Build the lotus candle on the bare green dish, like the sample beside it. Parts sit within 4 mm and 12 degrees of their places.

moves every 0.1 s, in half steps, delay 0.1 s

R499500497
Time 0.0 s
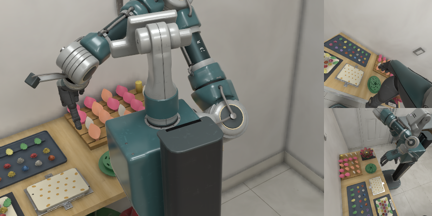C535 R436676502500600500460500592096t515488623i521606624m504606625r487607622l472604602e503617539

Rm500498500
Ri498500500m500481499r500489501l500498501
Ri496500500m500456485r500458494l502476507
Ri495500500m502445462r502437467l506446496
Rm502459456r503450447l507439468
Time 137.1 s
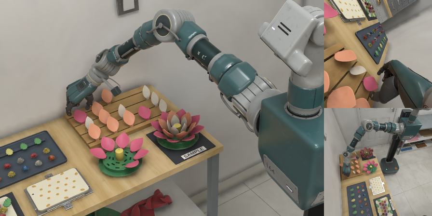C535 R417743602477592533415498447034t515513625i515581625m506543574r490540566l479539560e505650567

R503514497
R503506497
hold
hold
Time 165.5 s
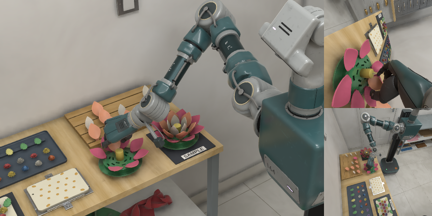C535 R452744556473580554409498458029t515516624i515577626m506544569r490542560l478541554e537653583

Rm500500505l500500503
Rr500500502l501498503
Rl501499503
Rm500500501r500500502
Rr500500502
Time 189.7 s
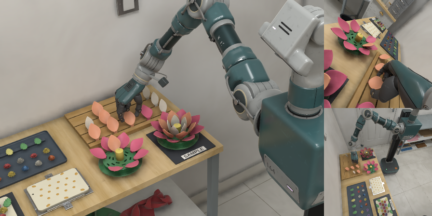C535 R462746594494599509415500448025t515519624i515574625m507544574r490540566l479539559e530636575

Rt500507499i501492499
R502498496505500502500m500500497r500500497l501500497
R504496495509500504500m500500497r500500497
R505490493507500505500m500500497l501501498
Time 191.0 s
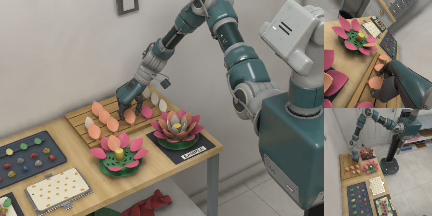C535 R463744594491599515415500448024t515520624i515572625m507545564r490541558l479541552e533634575

R502496496504500502500
R503492497
R503488499
R501482498
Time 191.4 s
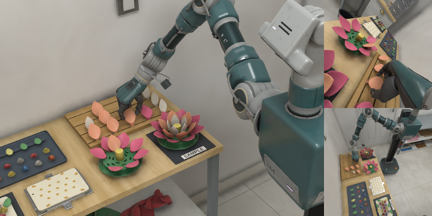C535 R463743593490598516415500448024t515520624i515572625m507545564r490541558l479541552e534634575

R501478498
R501472498
R501466498
R503460499
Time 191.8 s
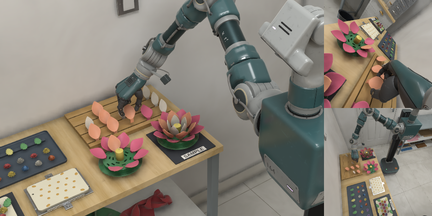C535 R462737593490598516415500448024t515520624i515572625m507545564r490541558l479541552e535629572

R503460497
R502460496
R502462496500502500500
R502468490499508502500
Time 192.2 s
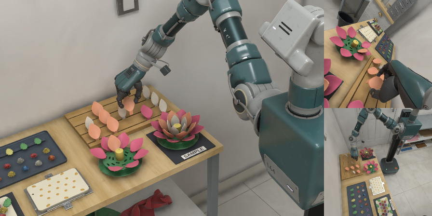C535 R463729593491598516415500448024t515520624i515572625m507545564r490541558l479541552e536623569

R501476478501518503500
R499486462501532503500
R500494445498546504500
R499498432498558504500
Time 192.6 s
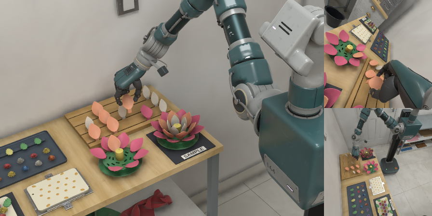C535 R462726586492598518405498469024t515520624i515572625m507545564r490541558l479541552e541618566

R501502424500564504500
R502502420501566503500e545548542
R503502423501566503500t499507499r500501499e513556541
R501502428504564502500
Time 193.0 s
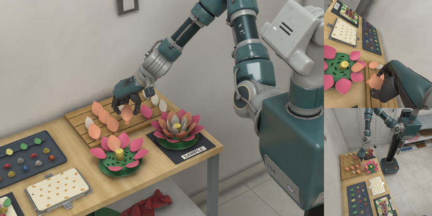C535 R463726571497598520401495511024t515520624i515572625m507545564r490541558l479541552e549623571

R498500429505562502500
R500502441505552502500
R500504456504540500500
R502504475503526499500
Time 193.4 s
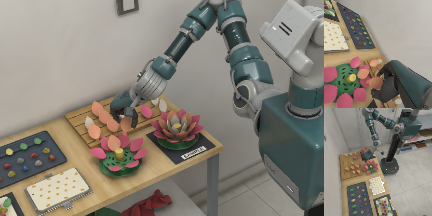C535 R462726556504598522416491553024t514520624i515572625m507545564r490542557l479541552e538637578

R503504488503512499500
R502500495502504501500
hold
hold
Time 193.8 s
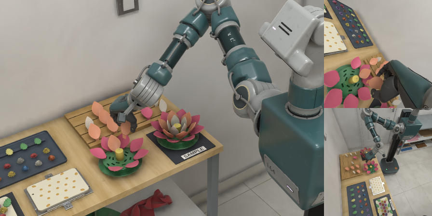C535 R463726555505597522419491558024t514520624i515572625m507545564r490542557l479541552e535640578

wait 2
R502502501
R504506502498502499500t502507499
R504518502496502498500
R503528503494502499500
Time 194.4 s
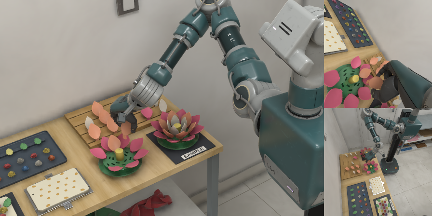C535 R463728555506598521419492559024t515520624i515572625m507545564r490542557l479541552e535640578

R503538503494504499500
R503542503
R502542501
R501534498
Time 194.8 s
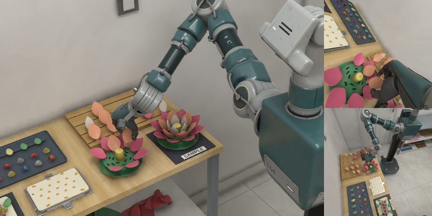C535 R463737556506598518421494560024t515520624i515572625m507545564r490542557l479541552e532645579

R502520496
R503508499
R503502499
hold
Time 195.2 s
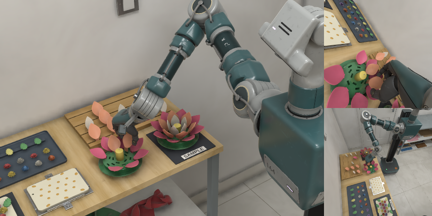C535 R463740556506598518420494560024t515520624i515572625m507545564r490542557l479541552e531647579

R501500498498500499500
hold
Rt499507499
hold
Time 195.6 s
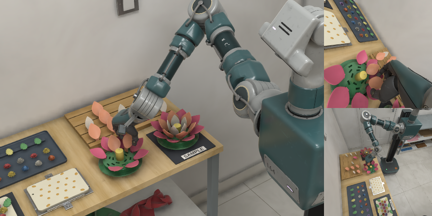C535 R463741556507598517420495560024t515520624i515572625m507545564r490542557l479541552e531647579

hold
R502500496504498500500
R502502495509496500500
R502506495
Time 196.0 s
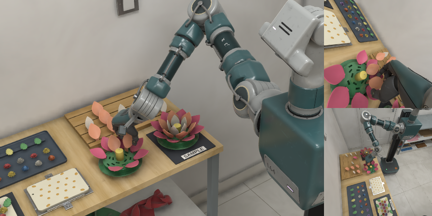C535 R463741556507598520420493559024t514520624i515573625m507545564r490542557l479541552e530648580

R503506497503498499500
R503504499
R503502499
hold
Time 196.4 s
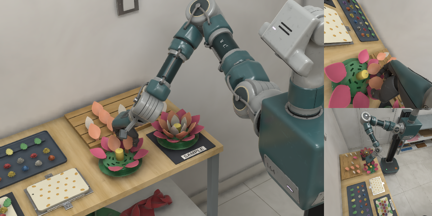C535 R463742556507597521419493558024t514520624i515573625m507545564r490542557l479541552e529649580

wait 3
R501502498
hold
R503502499t502507499
R503502499t501503500i501497500
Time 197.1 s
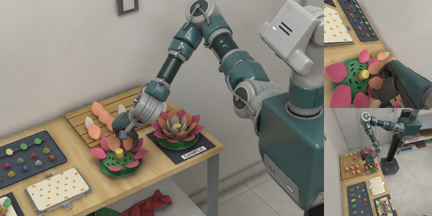C535 R463742556507597521419493558024t514520624i515573625m507545564r490542557l479541552e529649580

Rt499500500i500499500
Rt499499500i500501500
Rt500499500i500502500
Rt500498500i500502500
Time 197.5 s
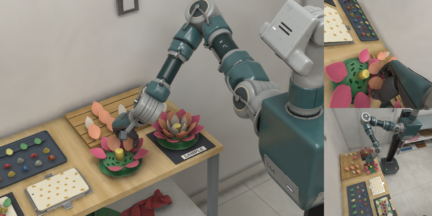C535 R463743556507597521419493558026t514518624i515574625m507545564r490542557l479541552e528650580

hold
Ri500501500
hold
hold
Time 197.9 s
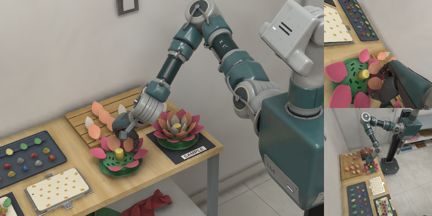C535 R463743556507597521419493558028t514517624i515576625m507545564r490542557l479541552e529650580

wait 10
R503498499
R503494499
R503486499m500500502r500499501l500500501
R501480498i500501500m500499505r500500503l500499502
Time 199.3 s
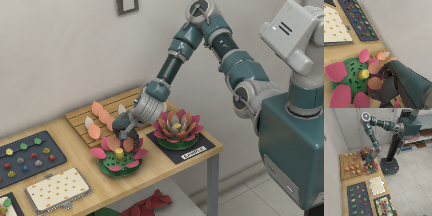C535 R463742556507597521419493558028t514517624i515576625m507545564r490542557l479541552e529648580

R501474498t501500500m500500506r500499504l501497503
R501470498m500500506l501498505
R503472499499496502500m500499505r500500502
R503478497499492502500t500498500i500502500r500500502
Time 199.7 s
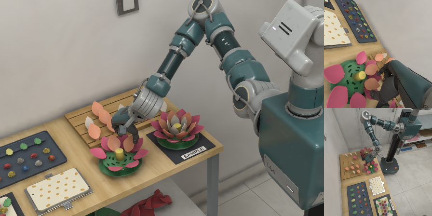C535 R463737556507597521419493558029t515517624i515577625m507544571r490541562l479539557e532645579

R503484497497480501500r500500502l500500502
R503492499496466500500r500500502
R503496503496448500500r500500502
R502496505493436501500
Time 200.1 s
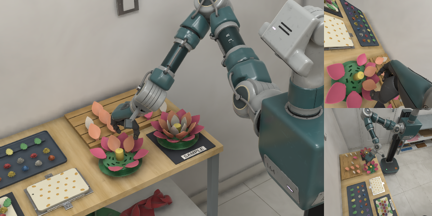C535 R463734556503598521411493546030t515515624i515578625m507543574r490541564l479539559e536639578

R497496516491428500500
R490496528492424499500r500499501
R481498542494424499500
R474498554494428499500
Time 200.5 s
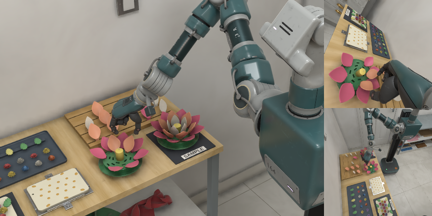C535 R461734560494599515401496488031t515515624i515578625m507543574r490540565l479539559e542627573

R472496560495442498500
R472496560497456497500
R473498556498474499500
R475500552498488499500
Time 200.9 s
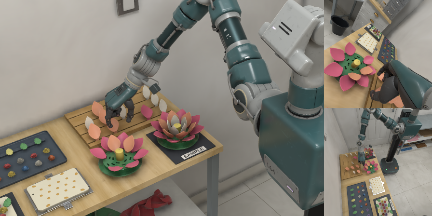C535 R454734573492599510413498451031t515515624i515578625m507543574r490540566l479539559e531626570

R479502543
R485506533500498500500
R492506518
R497506507
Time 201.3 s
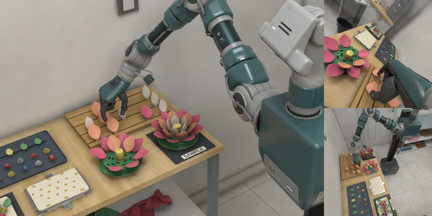C535 R450735582493599508415498447031t515515624i515578625m507543574r490540566l479539559e527630571

hold
R503502499
hold
hold
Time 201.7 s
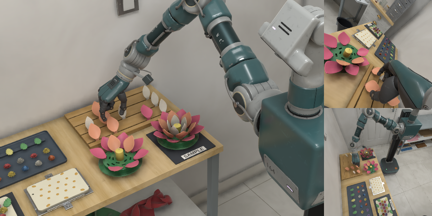C535 R450736583492599508415498447031t515515624i515578625m507543574r490540566l479539559e527631571

hold
R501498498
R499498502
R498504505499502502500
R496512509
R495522511
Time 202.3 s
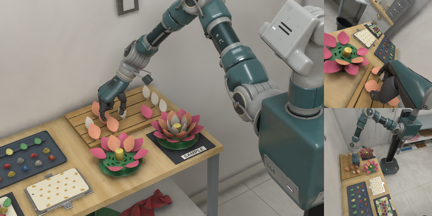C535 R449736583492599508415497448031t515515624i515578625m507543574r490540566l479539559e527632571

R497532507
R499536502
R502530501
R503518499
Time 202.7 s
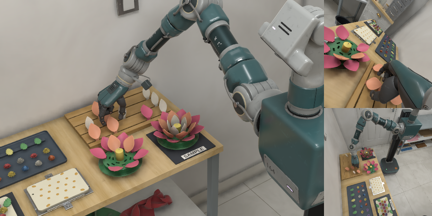C535 R448744585492599508414497448031t515515624i515578625m507543574r490540566l479539559e525639574

R503510499
hold
hold
hold
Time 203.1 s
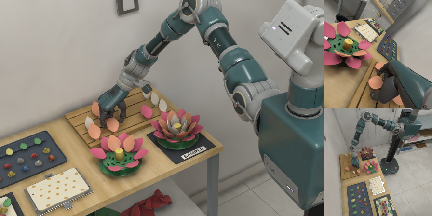C535 R448746586492599508414497448031t515515624i515578625m507543574r490540566l479539559e525640575

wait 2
R502496496t500503500i500497500
Rt501507499i501494499m500500498r500500498l500501498
Rt500505500i500495500m500500501r500500501l500501500
Rt500504500i500496500r500500501l500500501
Rt500501500i500498500m500500501r500500501
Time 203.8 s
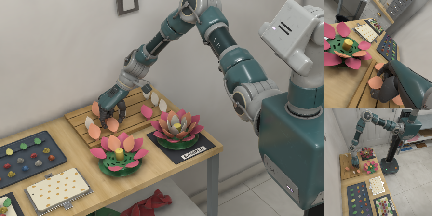C535 R448746585492599508414497448024t515519624i515574625m507543574r490540566l478539559e525640575

Rt501506499i501494499m500500498r500500498l501500499
Rm500500497r500500497l501500497
R503498497t500507499i500493499m500500497r500500497
R504498495504500502500t500507499i500493499m500500497r500500497l501500497
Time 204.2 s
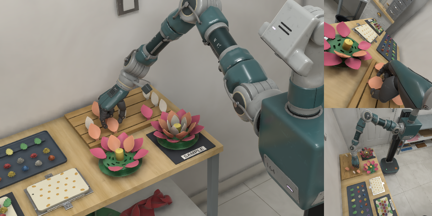C535 R448746585492599508414497448023t515520624i515573625m507543571r490540563l479539557e525640575

R505496493507500505500m500500497r500500497
R504492495508500506500m500500497r500500497l500500498
R503488497
R503492497504500502500m500500497r500501498l500501498
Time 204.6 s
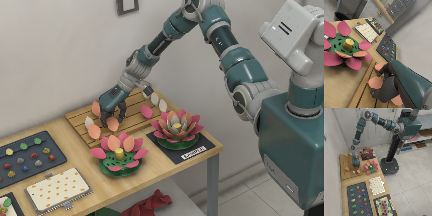C535 R448744585489599513415497448023t515520624i515573625m507543568r490540560l479539555e527638575

hold
R503498499
Rm500501498r499501498l500501499
hold
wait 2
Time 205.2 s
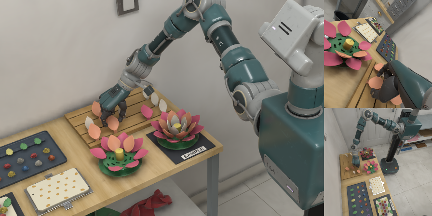C535 R448744585488598514415497448023t515520624i515573625m507544564r490541558l478541552e528638575

hold
R503496497
R503492497502500501500
R502488496
R501482498
R503476499
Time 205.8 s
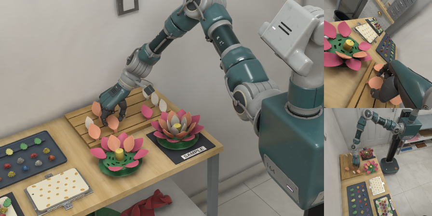C535 R448742584488598514415497448023t515520624i515573625m507544564r490541558l478541552e528636574

R503472499
R503466499
R503462499
R503458499
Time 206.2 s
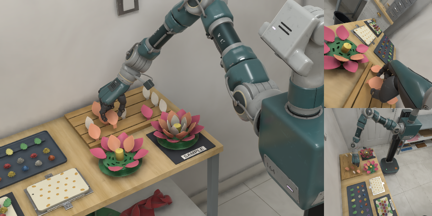C535 R448737585488598514415497448023t515520624i515573625m507544564r490541558l478541552e529632572

R502460496
R501462498500502500500
R503468499500510500500
R503476499499520502500
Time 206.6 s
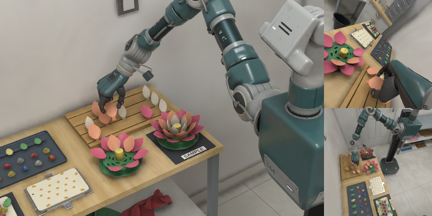C535 R448729584488598514414497449023t515520624i515573625m507544564r490541558l478541552e530626569

R501484498499536502500
R502492496499552502500
R503498493499564502500
R506500485501572503500
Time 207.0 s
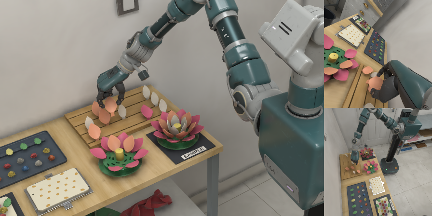C535 R449725584492598517402496478023t515520624i515573625m507544564r490541558l478541552e532620565

R510500476501578503500e494488489
R515500467502578501500e484490486
R518498460502578501500e473496486
R523500453502578501500e463502484
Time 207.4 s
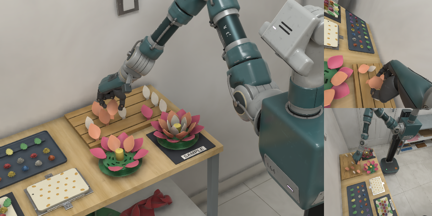C535 R450725580499598519404493528023t515520624i515573625m507544564r490541558l478541552e532618563

R523500453504578502500t499507499r500501500e451506483
R523500453504578500500e443514481
R521500452504578500500e439518480
R524500451504578500500e437522479
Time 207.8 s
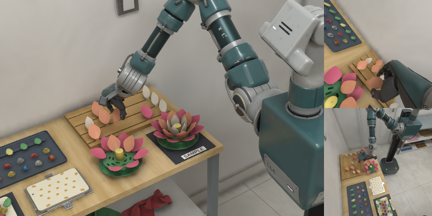C535 R455725570508598518436491576023t514520624i515573625m507544564r490542558l478541552e523618559

R523498453503576499500e440522478
R523498453503572499500e444522478
R523498453503558499500e455518478
R523500453503544499500e468510479
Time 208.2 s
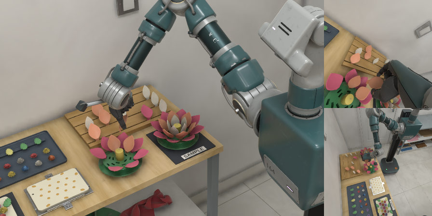C535 R461725557517598513492489599023t514520624i515573625m507544564r490542558l478541552e508623553

R524498456500526500500e478504481
R523498458500512500500
R520502465500504500500
R514506473
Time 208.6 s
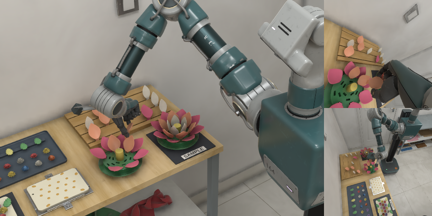C535 R466725548519598510509488599023t514520624i515573625m507544564r490542558l478541552e504623549

R507508484
R506506492
R504502495
R503500497t502507499
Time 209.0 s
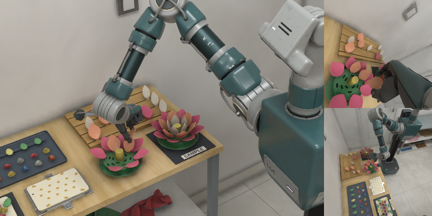C535 R467727545519598510509488599023t514520624i515573625m507544564r490542558l478541552e503623548

hold
hold
hold
R503502499500502500500
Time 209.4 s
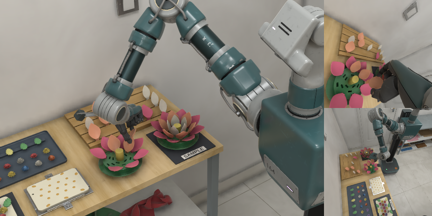C535 R467727545519598510509488599023t515520624i515573625m507544564r490542558l478541552e503623548

R503506499497502501500
R504516500497502503500
R506526501496504505500
R506536501497504503500
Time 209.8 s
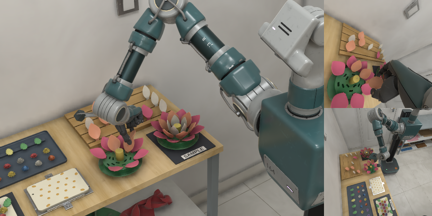C535 R467730545518598508511490599023t515520624i515573625m507544564r490542558l478541552e502625550

R504542500497504503500
R503540499499502502500
R503532499
R503520499
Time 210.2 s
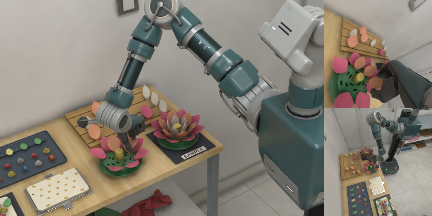C535 R467738545517598506513492599023t515520624i515573625m507544564r490542558l478541552e498631550

R503508499
hold
hold
Rt499507499
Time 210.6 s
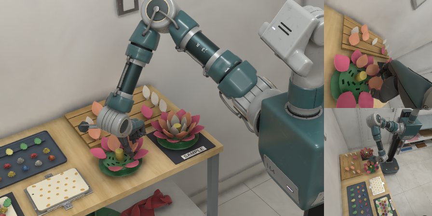C535 R468740545517598506513492599023t515520624i515573625m507544564r490542558l478541552e498631550

hold
hold
R501500498501496498500
R501502498500494496500
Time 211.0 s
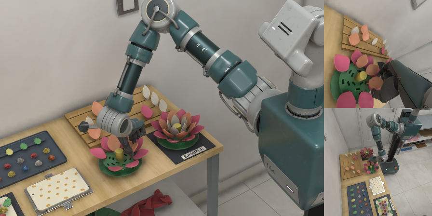C535 R468740545517598506513492599023t514520624i515573625m507544564r490542558l478541552e498631550

R501506498
R503508499500498500500
R503506499
hold
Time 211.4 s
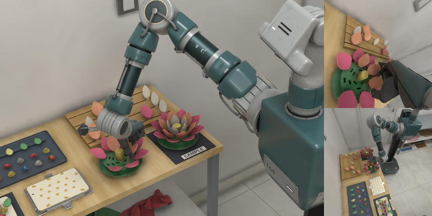C535 R467742545519598507510491599023t514520624i515573625m507544564r490542558l478541552e496633549

hold
Rt502507499
hold
hold
R503500499
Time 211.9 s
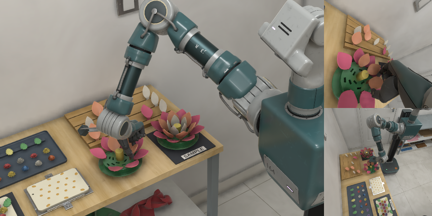C535 R467742545519598507510491599023t515520624i515573625m507544564r490542558l478541552e496633549

R503502499
R503502499
R503502499
Rt500503500i501497500
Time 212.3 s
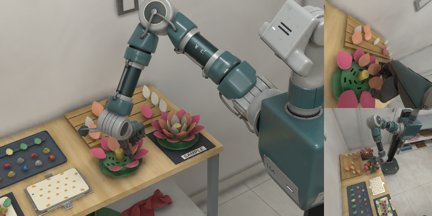C535 R467743545519598507510491599023t515520624i515573625m507544564r490542558l478541552e496633549

Rt499500500i500499500
Rt500499500i500501500
Rt500498500i500502500
Ri500502500
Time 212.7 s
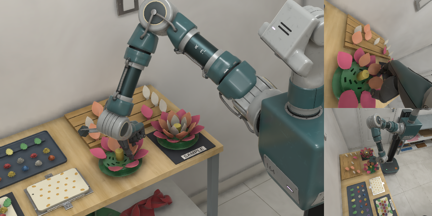C535 R467743545519598507510491599026t515519624i515574625m507544564r490542558l478541552e496633549

hold
Rm500500501
Rt500499500i500501500m500499505r500500503l500500502
Rm500500506r500500504l500499503
